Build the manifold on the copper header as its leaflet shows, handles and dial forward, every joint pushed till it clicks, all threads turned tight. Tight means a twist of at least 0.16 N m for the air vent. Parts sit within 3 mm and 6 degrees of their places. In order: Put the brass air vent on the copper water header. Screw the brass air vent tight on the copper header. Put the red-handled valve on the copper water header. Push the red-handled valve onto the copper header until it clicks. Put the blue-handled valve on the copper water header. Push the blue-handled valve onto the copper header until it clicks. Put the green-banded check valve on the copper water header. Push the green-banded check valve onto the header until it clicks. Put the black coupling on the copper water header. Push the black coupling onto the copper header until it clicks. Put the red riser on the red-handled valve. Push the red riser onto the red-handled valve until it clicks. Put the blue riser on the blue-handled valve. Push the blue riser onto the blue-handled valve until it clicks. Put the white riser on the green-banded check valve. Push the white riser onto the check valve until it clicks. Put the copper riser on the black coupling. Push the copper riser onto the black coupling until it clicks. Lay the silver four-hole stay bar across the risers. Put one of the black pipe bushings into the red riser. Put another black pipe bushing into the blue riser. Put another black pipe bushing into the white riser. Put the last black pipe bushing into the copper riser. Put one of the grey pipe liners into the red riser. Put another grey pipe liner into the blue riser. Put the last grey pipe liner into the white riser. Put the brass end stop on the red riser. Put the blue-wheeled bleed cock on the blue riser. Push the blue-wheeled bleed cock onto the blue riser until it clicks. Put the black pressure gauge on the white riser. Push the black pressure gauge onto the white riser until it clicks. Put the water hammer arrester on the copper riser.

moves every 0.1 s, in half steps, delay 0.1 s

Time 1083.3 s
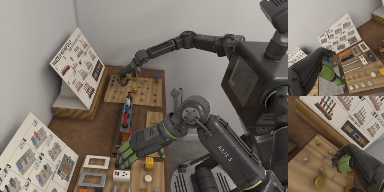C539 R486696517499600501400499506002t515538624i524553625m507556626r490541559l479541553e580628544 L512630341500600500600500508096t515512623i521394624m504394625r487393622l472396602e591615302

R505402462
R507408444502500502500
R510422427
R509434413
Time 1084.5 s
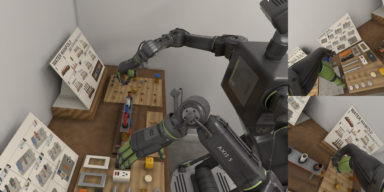C539 R490656465497600504400497506002t515538624i524553625m507556626r490541559l479541553e557621526 L512630341500600500600500508096t515512623i521394624m504394625r487393622l472396602e591615302

R510468398502500502500
R512468396502500502500e458484411
R512470398e463478407
R512470398502500502500e468476400
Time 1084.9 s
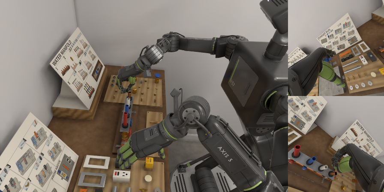C539 R492650442497600506400496506002t515538624i524553625m507556626r490541559l479541553e547618507 L512630341500600500600500508096t515512623i521394624m504394625r487393622l472396602e591615302

R512470396t501506499i500498500m499495498
R511478404502500502500
R508496419
R505514446
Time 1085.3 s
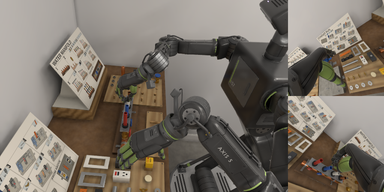C539 R494644419496600508400496506002t516538625i524553626m506556626r490541559l479541553e542614486 L512630341500600500600500508096t515512623i521394624m504394625r487393622l472396602e591616302

R503524477
R504522497
hold
hold
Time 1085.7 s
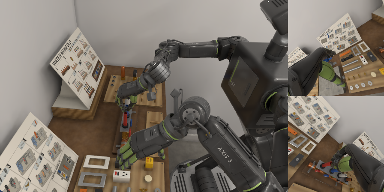C539 R494649411496600509400496506002t516538625i524553626m506556625r490541559l479541553e542616479 L512630341500600500600500508096t515512623i521394624m504394625r487393622l472396602e591616302

hold
R502498500
Rt499506498i499497498m500497498
hold
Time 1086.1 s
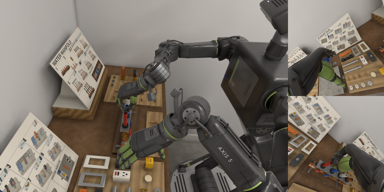C539 R495649411496600508400495506002t516538625i524553626m506556625r490541559l479541553e542616479 L512630341500600500600500508096t515512623i521394624m504394625r487393622l472396602e591616302

hold
hold
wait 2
R503498504
R503498505
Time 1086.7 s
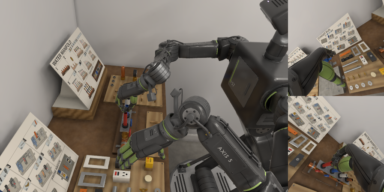C539 R495649411496600508400495506001t516538624i524552625m506556625r490541559l479541553e542616479 L512630341500600500600500508096t515512623i521394624m504394625r487393622l472396602e591616302

hold
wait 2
R501500504
R501504504502500502500
R501508504
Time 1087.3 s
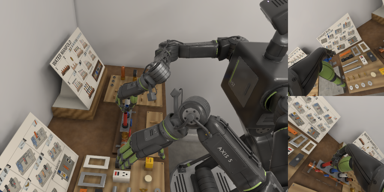C539 R495649412496600508400495506001t516538624i524552625m506556625r490541559l479541553e542616479 L512630341500600500600500508096t515512623i521394624m504394625r487393622l472396602e591616302

R503510504
R503510504t498505498i499498500
R502510502
R502508502
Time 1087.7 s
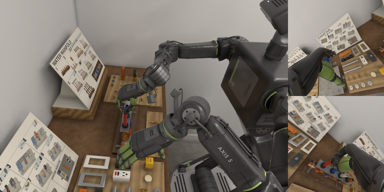C539 R494652412495599510400495506001t515538624i524552625m506556625r490541559l479541553e542618479 L512630341500600500600500508096t515512623i521394624m504394625r487393622l472396602e591616302

hold
R503498504
hold
hold
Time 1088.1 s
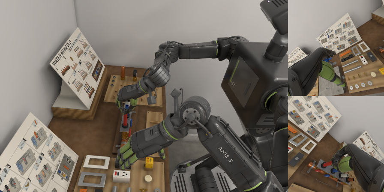C539 R494652412495599510400495506001t514538624i524552626m506556625r490541559l479541553e542618479 L512630341500600500600500508096t515512623i521394624m504394625r487393622l472396602e591616302

hold
R502498502
hold
hold
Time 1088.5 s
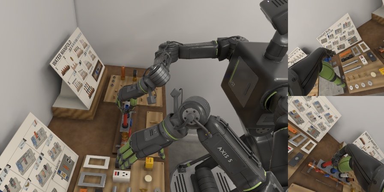C539 R494652412495599510400495506001t514538624i524552626m506556625r490541559l479541553e542618479 L512630341500600500600500508096t515512623i521394624m504394625r487393622l472396602e591616302

hold
R503498504
hold
hold
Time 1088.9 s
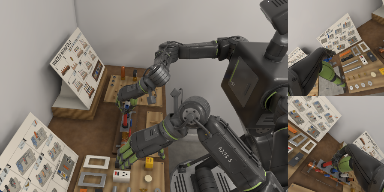C539 R494652412495599510400495506002t514538624i524552626m506556625r490541559l479541553e542618479 L512630341500600500600500508096t515512623i521394624m504394625r487393622l472396602e591616302

hold
R502496502
R502494502
R502494500
R502496500
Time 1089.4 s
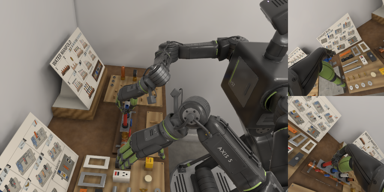C539 R495652412495599510400495506002t514538624i524552626m506556625r490541559l479541553e542618479 L512630341500600500600500508096t515512623i521394624m504394625r487393622l472396602e591616302

R502502500
R502506502t501506499
R502508502
hold
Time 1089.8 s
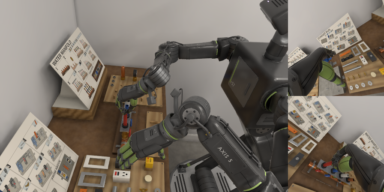C539 R495653412495599510400495506002t514538624i524552626m506556625r490541559l479541553e542618479 L512630341500600500600500508096t515512623i521394624m504394625r487393622l472396602e591616302

hold
R502500502t500505498m500498499
R502502502t500502500i500499500m500499500
R503504504t500499500i500501500m500501500
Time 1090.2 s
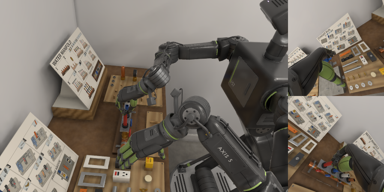C539 R494653412495599510400495506002t515538625i524552626m506556625r490541559l479541553e542618479 L512630341500600500600500508096t515512623i521394624m504394625r487393622l472396602e591616302

Rt500497500i500503500m500503500
Rt500496500i500505500m500505501
R500504502t500491499i501514500m500511501r500500502l500500502
Rt500494500i500511500m501513502r500499505l500499504
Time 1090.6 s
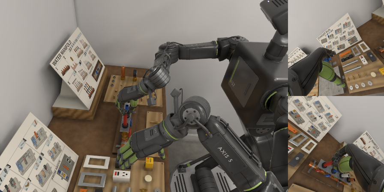C539 R495654412495599510400494506007t515535625i524555626m506557624r490541559l479541553e542619479 L512630341500600500600500508096t515512623i521394624m504394625r487393622l472396602e591616302

Ri500506500m501513502
Ri499500500m501505501r500499503l500498503
R503494504t500501500m500496500r500500502l500499502
R505484503
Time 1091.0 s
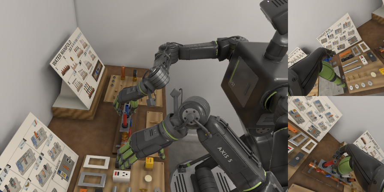C539 R494654412495599510400495506024t515528625i524565626m507570625r491540564l479539558e542619479 L512630341500600500600500508096t515512623i521394624m504394625r487393622l472396602e591616302

R504472507l500500501
R499464525498496500500r500500501
R495466548498492500500t500498500i500502500m500501500
R493486577498488498500
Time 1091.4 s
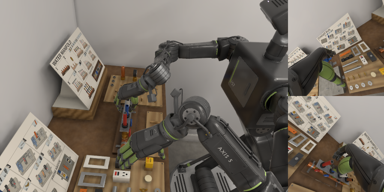C539 R494649413495599509400495505020t515529625i523564626m506565625r491540565l478539559e542617481 L512630341500600500600500508096t515512623i521394624m504394625r487393622l472396602e591616302

R491508598498484498500e516510599
R490520604498484498500e522510602
R490520604498484498500
R492520602497482496500
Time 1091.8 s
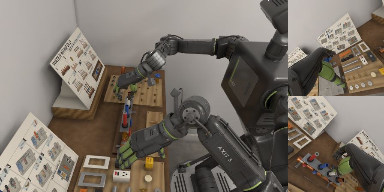C539 R492650433495600507400495494024t515528625i523566626m506566625r491540566l478539559e545618502 L512630341500600500600500508096t515512623i521394624m504394625r487393622l472396602e591615302

R490518602497482496500
R490520604500484498500
R488522604498484498500
R490522602497484496500e553500571
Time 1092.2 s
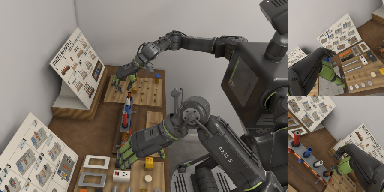C539 R490654455496600505402497481024t515527625i523566626m506566625r491540566l478539559e555621522 L512630341500600500600500508096t515512623i521394624m504394625r487393622l472396602e591616302

R490520602498484498500e551492563
R490520602498484498500e552494557
R490522602498484498500
R489528598498484498500
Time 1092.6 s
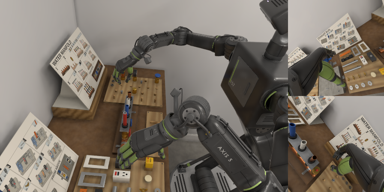C539 R487660477497600503405498469024t515527625i523566626m506566625r491540566l478539559e566621536 L512630341500600500600500508096t515512623i521394624m504394625r487393622l472396602e591616302

R490538594498484498500
R493550585498484498500
R493564575498486498500
R493578558498490498500
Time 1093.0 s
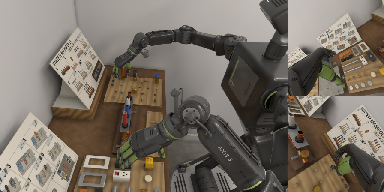C539 R485668498497600501409498458024t515527625i523566626m506566625r491540566l478539559e574622543 L512630341500600500600500508096t515512623i521394624m504394625r487393622l472396602e591616302

R497586544500494500500
R499582527500496500500
R500570512
R502552502
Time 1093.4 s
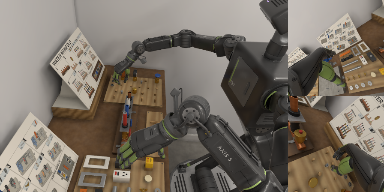C539 R483686509498600500412499453024t515527625i523566626m506566625r491540566l478539559e576628542 L512630341500600500600500508096t515512623i521394624m504394625r487393622l472396602e591616302

R502534500
R502516500
hold
hold
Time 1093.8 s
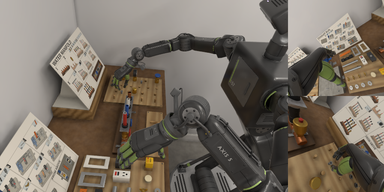C539 R483695509498600500412499453024t515527625i523566626m506566625r491540566l478539559e576632540 L512630341500600500600500508096t515512623i521394624m504394625r487393622l472396602e591616302

hold
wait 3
R501496496
hold
R502498498500498500500
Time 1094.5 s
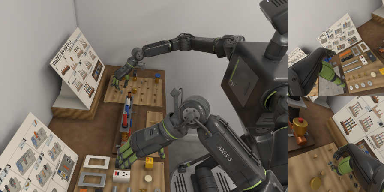C539 R483695509498600500412499453024t515527625i523566626m506566625r491540566l478539559e576632540 L512630341500600500600500508096t515512623i521394624m504394625r487393622l472396602e591616302

hold
hold
R504512499
R506526499502500502500
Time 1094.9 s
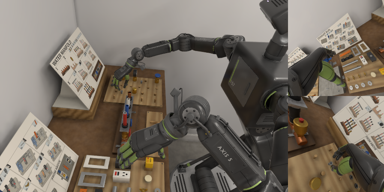C539 R483695509498600500412499453024t515527625i523566626m506566625r491540566l478539559e575632540 L512630341500600500600500508096t515512623i521394624m504394625r487393622l472396602e591616302

R504532499
R502528500e492506491
R504516497
hold
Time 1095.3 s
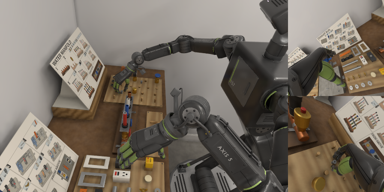C539 R483702509498600501412499453024t515527625i523566626m506566625r491540566l478539559e575634539 L512630341500600500600500508096t515512623i521394624m504394625r487393622l472396602e591616302

R504500499
Rt500507500i500494500m500495500
hold
Rt500506500i500493500m500495500
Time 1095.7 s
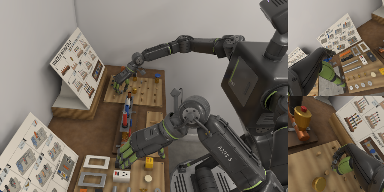C539 R484702509498600501412499453018t515531625i523563626m506563626r491540566l478539559e575634539 L512630341500600500600500508096t515512623i521394624m504394625r487393622l472396602e591616302

Rt500506500i500493500m500495500
Rt500505500i500493500m500495500
Rt500506500i500493500m500494500
Rt500501499i500497499m500494499
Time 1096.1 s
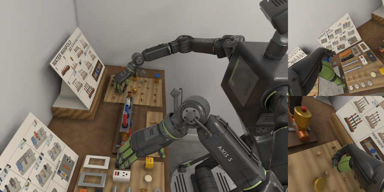C539 R484702509498600501412499453005t515537625i524556626m506558626r491540566l478539559e575634539 L512630341500600500600500508096t515512623i521394624m504394625r487393622l472396602e591616302

Rt500505498i500496498m500498499
Rt501510497i499494497m500498498r500500498l501501499
Ri500498499r500500497l501501497
Rt503508498i500501500
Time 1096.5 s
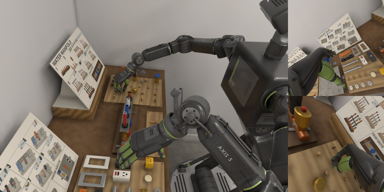C539 R484702509498600501412499453002t514536625i524550626m507556626r491540566l479539559e575634539 L512630341500600500600500508096t515512623i521394624m504394625r487393622l472396602e591616302

Ri501504500r500500497l500500498
Rl500500498
Rr499501498
hold
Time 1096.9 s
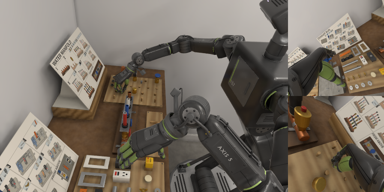C539 R484702509498600501412499453000t515538625i524550625m507558626r491540562l479540555e575634539 L512630341500600500600500508096t515512623i521394624m504394625r487393622l472396602e591616302

R502496500
R502486500
R502476500
R502466500
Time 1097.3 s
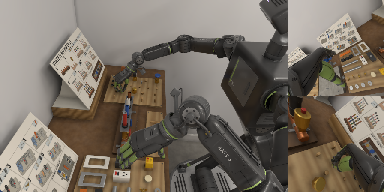C539 R484701509498600501412499453000t515539625i524550626m507558626r490541561l479540555e575633539 L512630341500600500600500508096t515512623i521394624m504394625r487393622l472396602e591616302

R502454500
R501434494
R504416487500502500500
R506406470
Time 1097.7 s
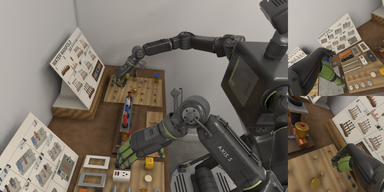C539 R484689507498600501412498453000t515539625i524550626m507558626r490541561l479540555e576630541 L512630341500600500600500508096t515512623i521394624m504394625r487393622l472396602e591616302

R509404455502504500500
R512412438502504502500t501506498i500502500m499495498
R513422424502506502500t501507498i500502500r500501499
R515438411502506502500l500501499
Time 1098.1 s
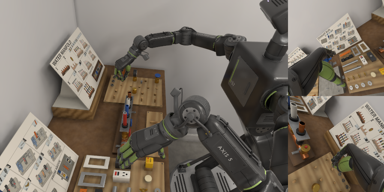C539 R485672499497600502411498455000t515539624i524550626m506558626r490541561l479540555e575624543 L512630341500600500600500508096t515512623i521394624m504394625r487393622l472396602e591615302

R515450403502506502500t502507498m500495498e462488473
R516458399502508502500r500500499
R518464396502508502500
R518466396503508504500
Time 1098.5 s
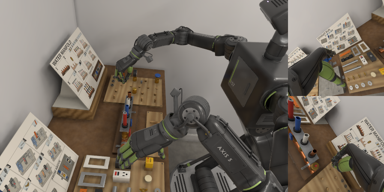C539 R488660475496600504408498460000t515539624i523550626m506557626r490542560l478541554e568621537 L512630341500600500600500508096t515512623i521394624m504394625r487393622l472396602e591616302

R518466396503508504500
R518464396502506502500
R518464396502506502500e446484425
R518464398503508504500e449478420
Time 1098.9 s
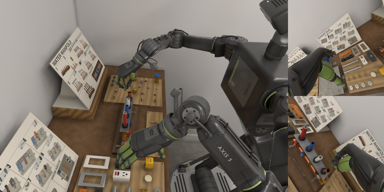C539 R492653452495600506406497465000t515539624i523550626m506557626r490542559l478541554e556621525 L512630341500600500600500508096t515512623i521394624m504394625r487393622l472396602e591616302

R516468399501508504500t501506499
R515484411500506502500t501505499
R514504430500504502500
R509518462t501506498r500500501
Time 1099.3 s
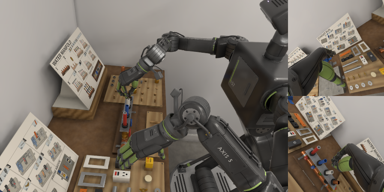C539 R495648431493599508405496470000t515538625i523550626m506557626r490542559l478541554e547618507 L512630341500600500600500508096t515512623i521394624m504394625r487393622l472396602e591616302

R505524487500502500500l501499501
R504516501
R503506504
hold
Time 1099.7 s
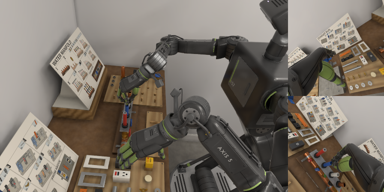C539 R495652427493599508404496471000t515538625i523550626m506557626r490541560l479540555e546620502 L512630341500600500600500508096t515512623i521394624m504394625r487393622l472396602e591616302

hold
hold
hold
hold
hold
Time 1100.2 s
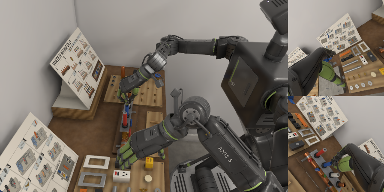C539 R495653427493599508404496471000t515538625i523550626m506557626r490541560l479540555e546620502 L512630341500600500600500508096t515512623i521394624m504394625r487393622l472396602e591616302

hold
R501498504
R501498506
hold
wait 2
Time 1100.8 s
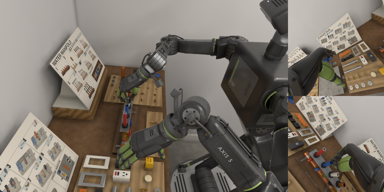C539 R495653428493599508404496471000t515538625i523550626m506557626r490541560l479540555e546620503 L512630341500600500600500508096t515512623i521394624m504394625r487393622l472396602e591616302

R502500502
R502504502
R504508501
R504510501
R502510502
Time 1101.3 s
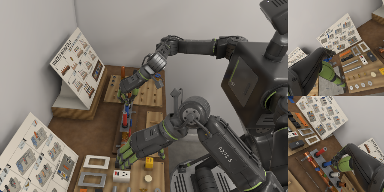C539 R495654428493599508404496471000t515538625i523550626m506557626r490541560l479540555e546621503 L512630341500600500600500508096t515512623i521394624m504394625r487393622l472396602e591616302

R500510502
R503506504
R503502504
hold
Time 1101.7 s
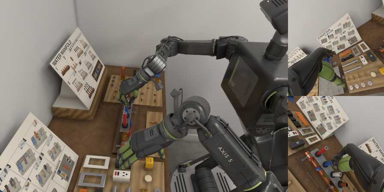C539 R495656428493599508404496471000t515538625i523550626m506557626r490541560l479540555e546622503 L512630341500600500600500508096t515512623i521394624m504394625r487393622l472396602e591616302

hold
R502498502t500505498m500496498
R502500502t500502499i500501500m500498499
R502502502t500499500m500501500
R502502502t501498500i500503501m500503500
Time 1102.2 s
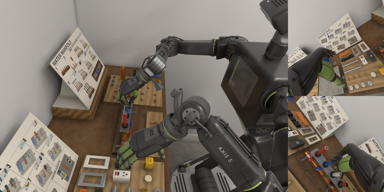C539 R495656428493599508404496471001t514538624i523550625m506557626r490541560l479540555e546622503 L512630341500600500600500508096t515512623i521394624m504394625r487393622l472396602e591616302

Rt501496500i501507501m500505500
Rt501490500i500518501m500510500r500500502l500500502
R501500504t500493500i501520499m500507500l500499502
R501500504i500517496m500501500r500500502l500499503
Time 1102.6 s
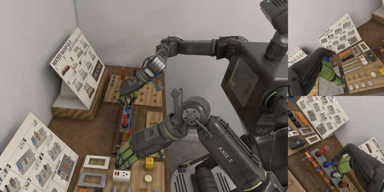C539 R495657427493599508404496471007t515534625i523551626m506562626r490541561l479540555e546622503 L512630341500600500600500508096t515512623i521394624m504394625r487393622l472396602e591616302

Ri500505499r500500502l500500502
Rt500501500i500497501r500500502
R502490502r500500502l500500502
R502478502
